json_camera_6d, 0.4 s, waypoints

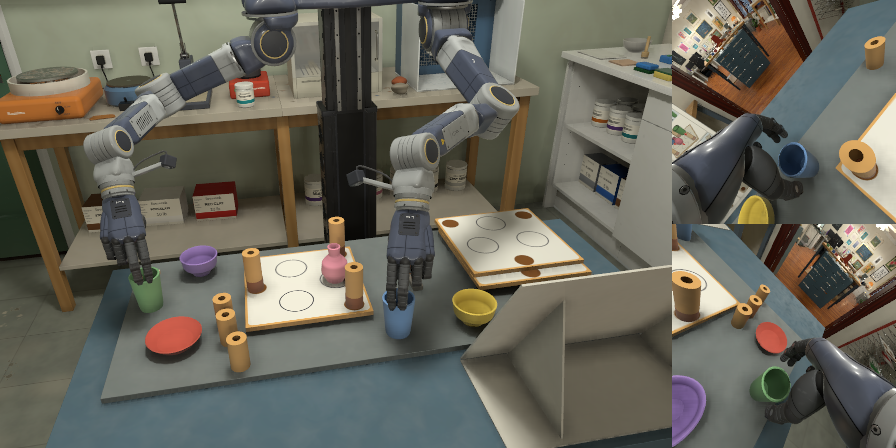R -373 80 1003, 4 87 48, 34 44 -83, 71, tips 15 4 124, 24 89 125, 6 90 125, -10 41 66, -21 39 60. L 110 112 911, 3 88 48, 17 -48 86, 70, tips 15 -4 124, 24 -89 126, 6 -89 125, -10 -40 66, -21 -39 60. Base. Camera 649, -3 -88 -48
{"right": {"position": [-0.373, 0.080, 1.003], "rotation": [0.938, -0.195, 0.285, 0.344, 0.443, -0.828], "gripper": 0.071, "thumb": [0.015, 0.004, 0.124], "index": [0.024, 0.089, 0.125], "middle": [0.006, 0.090, 0.125], "ring": [-0.010, 0.041, 0.066], "little": [-0.021, 0.039, 0.060]}, "left": {"position": [0.110, 0.112, 0.911], "rotation": [-0.985, -0.054, 0.164, 0.169, -0.478, 0.862], "gripper": 0.070, "thumb": [0.015, -0.004, 0.124], "index": [0.024, -0.089, 0.126], "middle": [0.006, -0.089, 0.125], "ring": [-0.010, -0.040, 0.066], "little": [-0.021, -0.039, 0.060]}, "base": [0.000, 0.000, 0.000]}

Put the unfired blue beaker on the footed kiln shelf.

{"right": {"position": [-0.372, 0.103, 1.014], "rotation": [0.942, -0.185, 0.281, 0.335, 0.444, -0.831], "gripper": 0.071, "thumb": [0.015, 0.004, 0.125], "index": [0.024, 0.090, 0.125], "middle": [0.007, 0.090, 0.125], "ring": [-0.010, 0.040, 0.065], "little": [-0.021, 0.039, 0.060]}, "left": {"position": [0.111, 0.134, 0.923], "rotation": [-0.983, -0.052, 0.175, 0.178, -0.484, 0.857], "gripper": 0.070, "thumb": [0.015, -0.004, 0.124], "index": [0.024, -0.089, 0.126], "middle": [0.006, -0.089, 0.125], "ring": [-0.010, -0.040, 0.066], "little": [-0.021, -0.039, 0.059]}, "base": [0.000, 0.000, 0.000]}
